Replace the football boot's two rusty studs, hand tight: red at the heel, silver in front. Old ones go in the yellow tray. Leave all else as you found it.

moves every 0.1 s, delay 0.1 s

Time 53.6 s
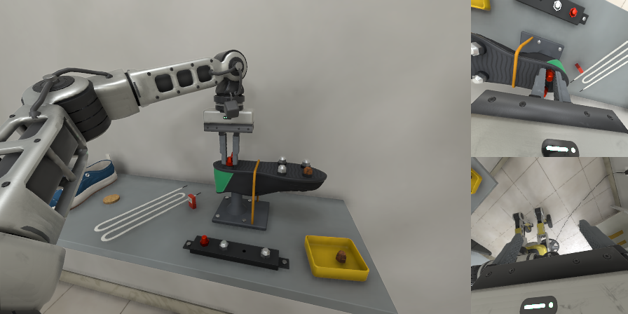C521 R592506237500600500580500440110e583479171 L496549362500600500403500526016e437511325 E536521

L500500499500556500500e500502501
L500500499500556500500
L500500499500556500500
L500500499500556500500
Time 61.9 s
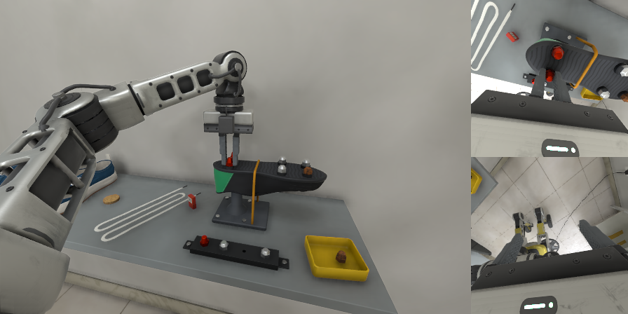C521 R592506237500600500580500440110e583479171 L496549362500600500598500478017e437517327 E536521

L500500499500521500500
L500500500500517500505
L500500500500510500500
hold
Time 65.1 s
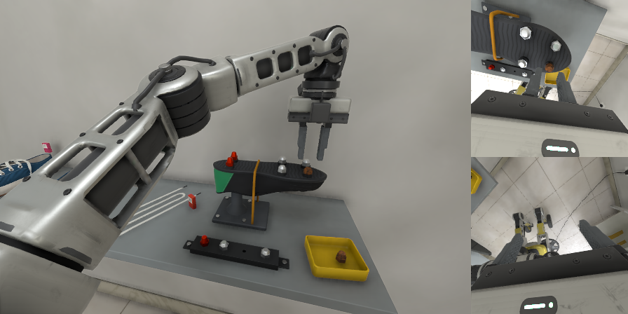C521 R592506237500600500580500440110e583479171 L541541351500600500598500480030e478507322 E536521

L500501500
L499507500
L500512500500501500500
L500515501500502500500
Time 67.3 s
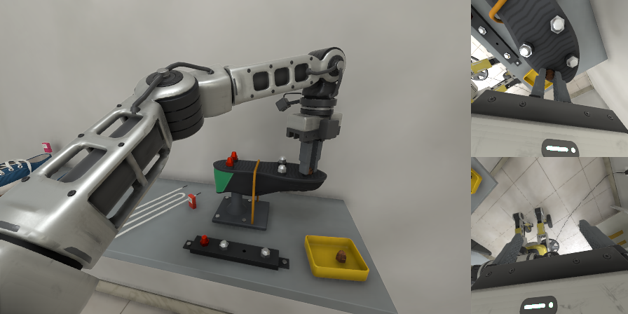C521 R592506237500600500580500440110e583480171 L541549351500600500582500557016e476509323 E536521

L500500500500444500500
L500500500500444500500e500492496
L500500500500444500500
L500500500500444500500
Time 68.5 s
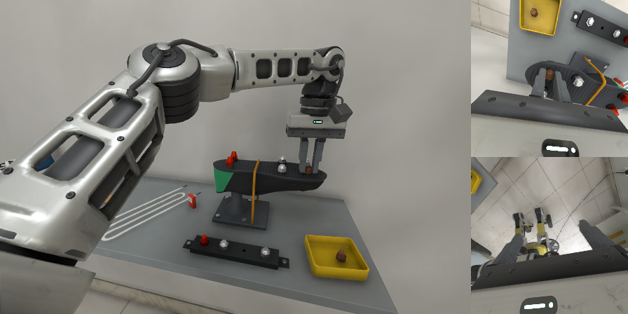C521 R592506236500600500580500440110e583479171 L541549351500600500400500504016e477501319 E536521

L500500500500444500500
L500500500500444500500e501498499
L500500500500444500500
L500500500500444500500e500500501
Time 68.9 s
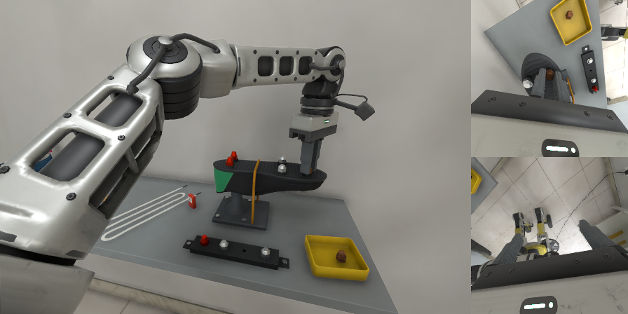C521 R592506237500600500580500440110e583479171 L541549351500600500430500429016e477500318 E536521

L500500500500444500500
L500500500500446500500
L500500500500457500500
L500500500500470500511
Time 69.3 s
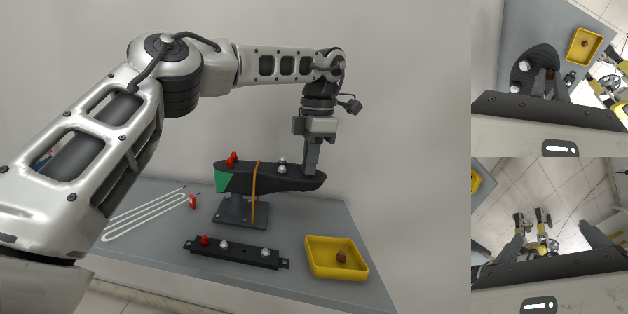C521 R592506237500600500580500440110e583480171 L541549351500600500503500400016e477499317 E536521

L500500500500484500500
hold
hold
hold
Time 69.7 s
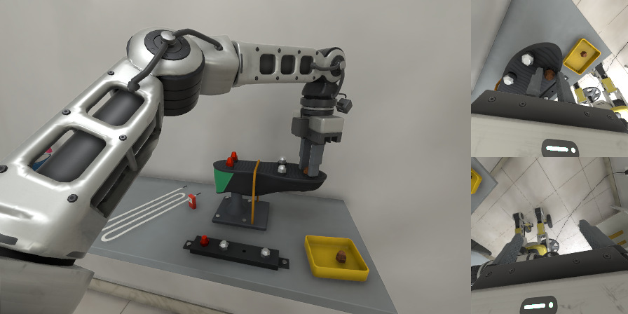C521 R592506237500600500580500440110e583480171 L541549351500600500523500403027e478498317 E536521

hold
L500500500500523500500
L500500500500547500500
L500500500500555500500
L499500500500555500500
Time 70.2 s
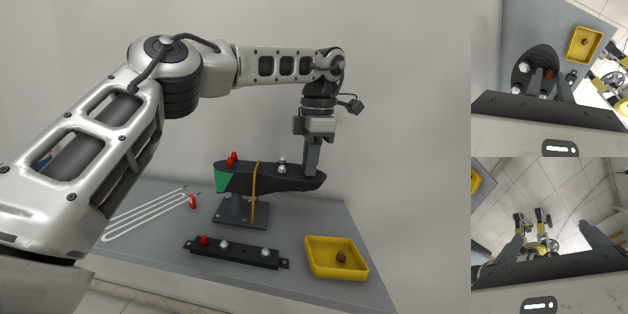C521 R592506237500600500580500440110e583480171 L541549351500600500479500402027e477499318 E536521

L499500500500556500500
L500500500500556500500
L500500500500556500500
L500500501500556500500
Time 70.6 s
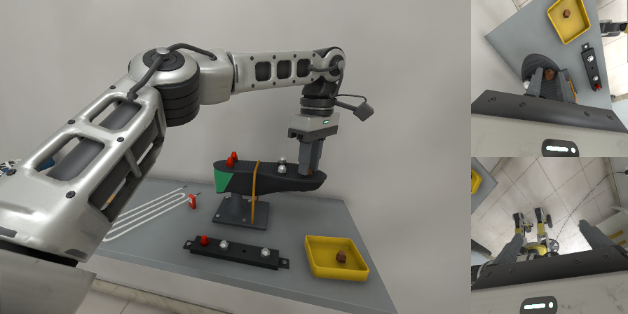C521 R592506237500600500580500440110e583480171 L541549351500600500414500450027e476502320 E536521

L500501500500556500500
L500500500500555500500e500503501
L500500500501555500500
L501500500501556500500
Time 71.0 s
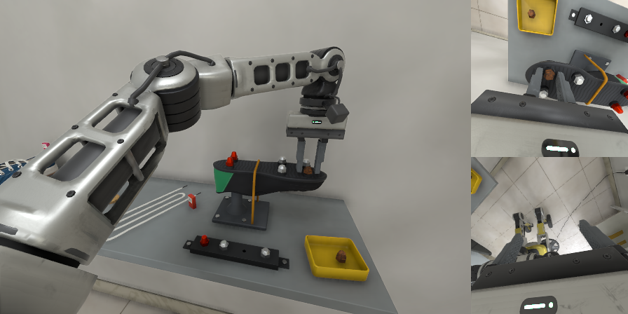C521 R592506236500600500580500440110e583479171 L541549351500600500405500530027e476505321 E536521

L500500500500556500500
L500500500500556500500
L500500500500556500500
L500500500500556501500
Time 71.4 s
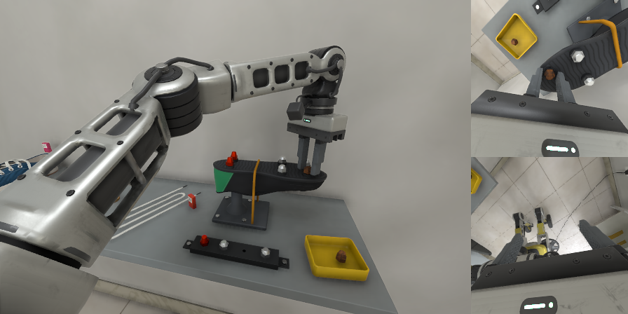C521 R592506237500600500580500440110e583479171 L541549351500600500458500591027e476507323 E536521

L500500500500555500500
L500500500500555500500e499502501
L499500500500556500500
L500500500500556500500
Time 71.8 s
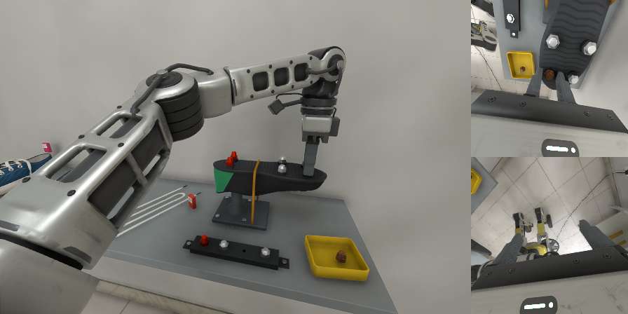C521 R592506237500600500580500440110e583479171 L541549351500600500539500592027e476509324 E536521

L500501500500556500500
L501500500500556500500
L500500500500556500500
L500500500500554500500
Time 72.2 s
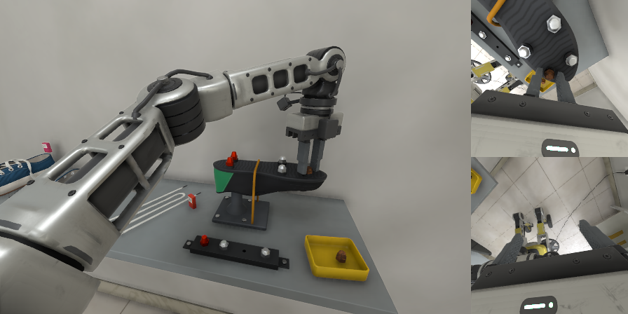C521 R592506237500600500580500440110e583479171 L541549351500600500594500533027e476511325 E536521

L500500500500548500500
L500500500500538501500e501499499
L500500500500522501500
hold
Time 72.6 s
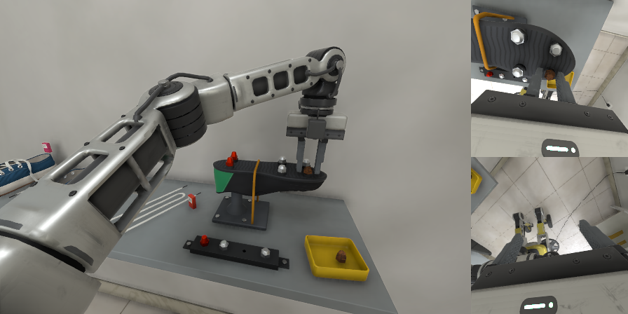C521 R592506237500600500580500440110e583480171 L541549351500600500595500470027e476512325 E536521

hold
L500500500500500500473
hold
hold
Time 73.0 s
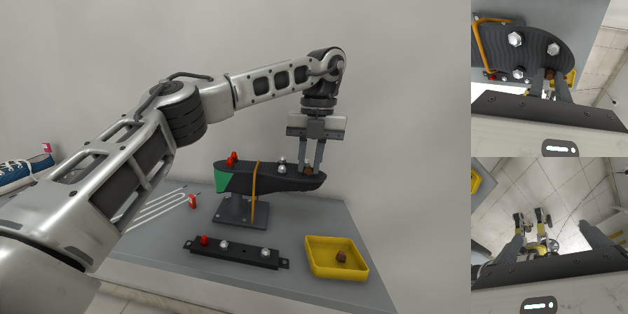C521 R592506237500600500580500440110e583480171 L541549351500600500594500467017e477512325 E536521

hold
L500500500500496499500
L500500500500477499500
L500500500500456500500
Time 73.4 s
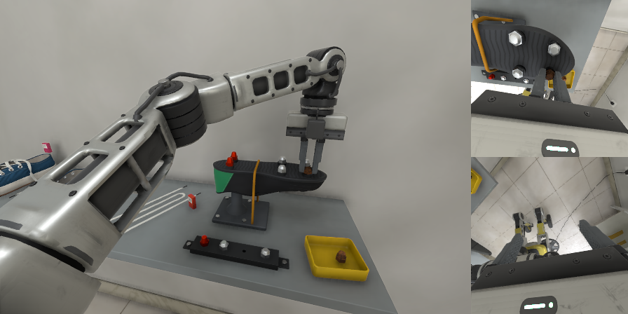C521 R592506237500600500580500440110e583480171 L541549351500600500596500473016e476512325 E536521

L500500500500446500500
L500500500500444500500
L500500500500444500500
L500500500501444500500
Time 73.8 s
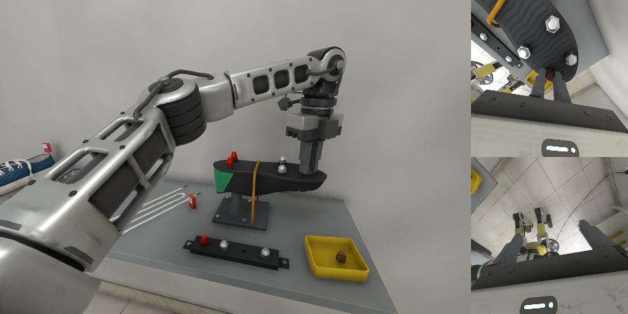C521 R592506237500600500580500440110e583480171 L541549351500600500587501550016e477511325 E536521

L500500500501444500500e498493497
L500500500500444500500
L500500500500445500500
L500500500501445500500
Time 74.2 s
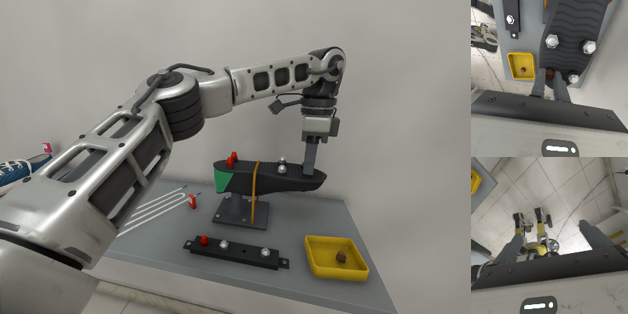C521 R592506237500600500580500440110e583480171 L541549351500600500521501598016e476509324 E536521

L500500500501444500500
L500500500500444500500
L500500500500444500500e501493496
L500500500500444500500
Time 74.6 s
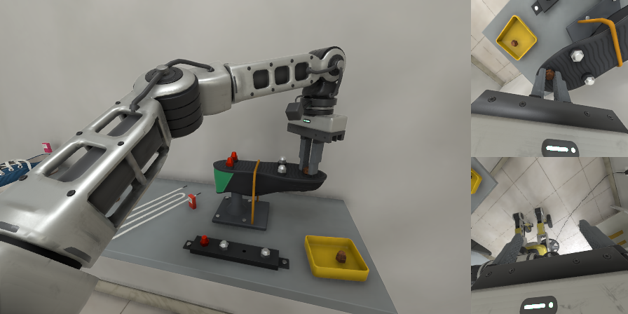C521 R592506237500600500580500440110e583479171 L541549351500600500443500582016e476508323 E536521

L500500500500444500500
L500500500500444500500
L500500500500444500500
L500500500500444500500
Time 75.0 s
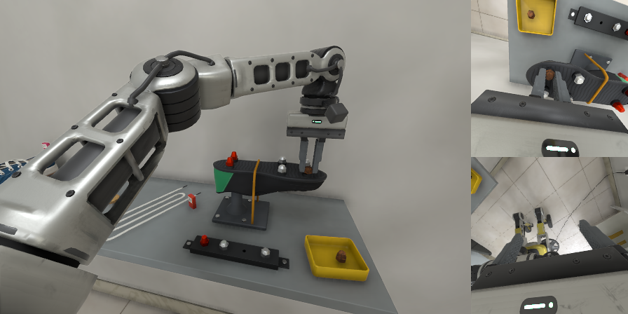C521 R592506237500600500580500440110e583479171 L541549351500600500401500512016e476505322 E536521

L500500500500444500500
L500500500500444500500e502492495
L500500500500444500500
L500500500500445500500
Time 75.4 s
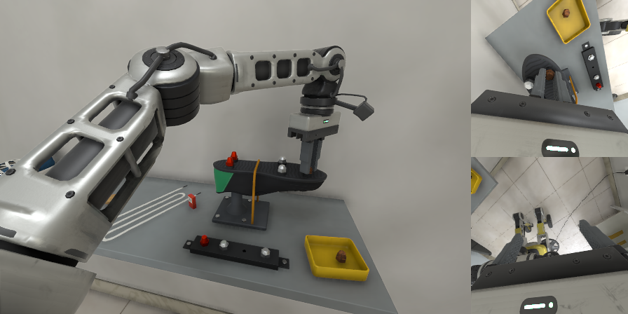C521 R592506237500600500580500440110e583479171 L541549351500600500424500435016e476502320 E536521

L500500500500445500500
L500500500500445500500
L500500500500452500500
L500500500500462500511
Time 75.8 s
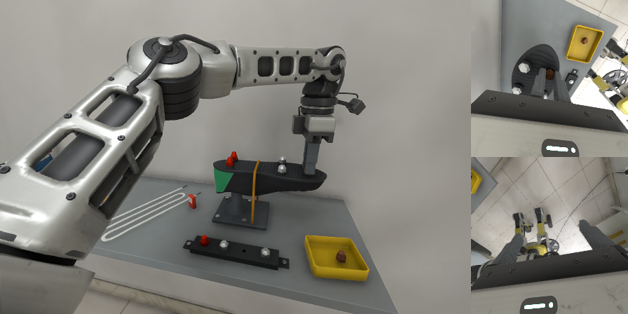C521 R592506237500600500580500440110e583479171 L541549351500600500495500400016e477500318 E536521

L500500500500478500500
hold
hold
hold
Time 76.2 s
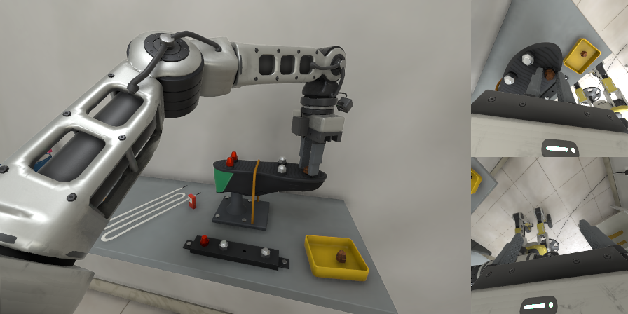C521 R592506237500600500580500440110e583479171 L541549351500600500522500402027e478499317 E536521

hold
L500500500500523500500
L500500500500546500500e499503503
L499501500500555500500
L500500500500556500500
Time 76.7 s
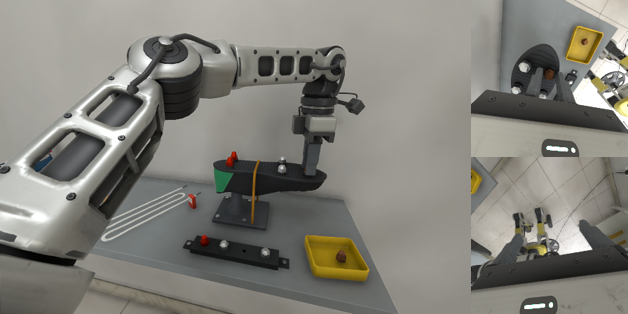C521 R592506237500600500580500440110e583479171 L541549351500600500479500402027e477500318 E536521

L500500501500556500500
L500500500500556500500
L500500500500556500500
L500500500500555500500
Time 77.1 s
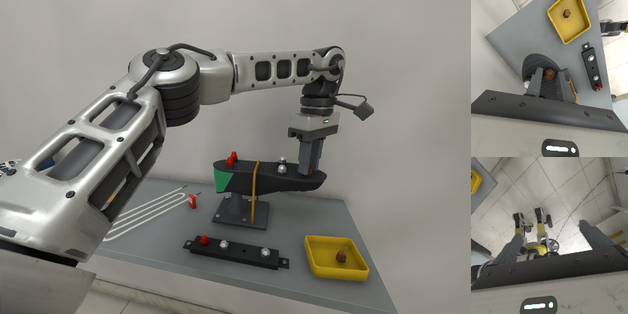C521 R592506237500600500580500440110e583479171 L541549351500600500413500450027e476503320 E536521

L500500500500555501500
L500500500500556500500e500503501
L500500500500556500500
L500500500500556500500
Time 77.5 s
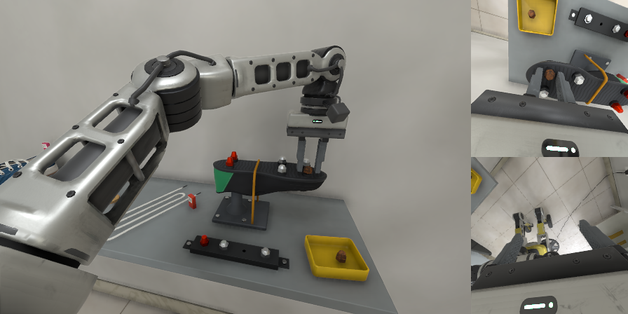C521 R592506236500600500580500440110e583479171 L541548351500600500405500530027e476505321 E536521

L500501500500556500500
L500500500500556500500
L500500500500556500500
L500500500500555500500
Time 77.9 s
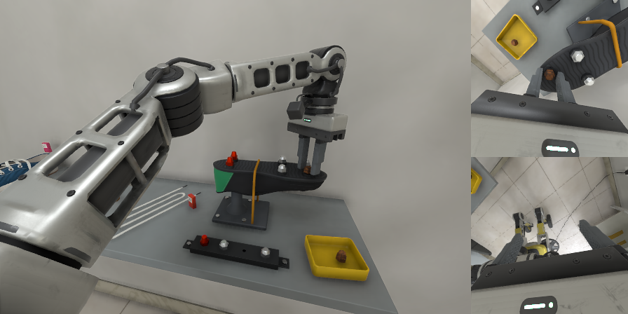C521 R592506237500600500580500440110e583479171 L541548351500600500459500591027e476507323 E536521

L500500500500555500500
L500500500500556500500e499502501
L500500500500556500500
L500500500500556500500
